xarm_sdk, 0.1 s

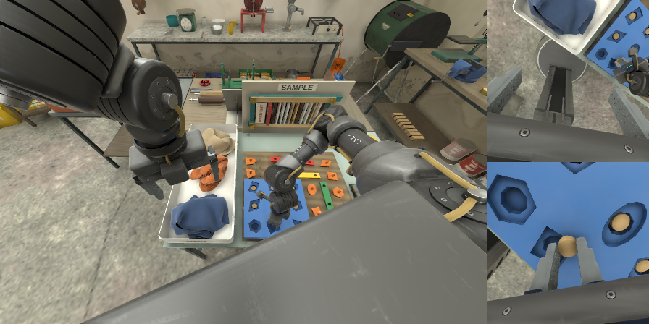R 268 -233 73, 1 0 -100, 70 -71 0, 23. L 316 19 480, 0 0 -100, 0 -100 0, 110. Camera 118 -28 790, 54 -22 -81, -38 -93 0
right.set_servo_cartesian([268.4, -232.7, 72.5, 179.8, -0.3, 44.6])
right.set_gripper_position(175)
left.set_servo_cartesian([316.4, 19.0, 480.5, -180.0, 0.0, 0.1])
left.set_gripper_position(850)

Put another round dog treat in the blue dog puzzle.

right.set_servo_cartesian([245.8, -223.8, 72.0, 180.0, -0.2, 42.9])
right.set_gripper_position(160)
left.set_servo_cartesian([316.6, 19.3, 480.2, -180.0, 0.0, 0.1])
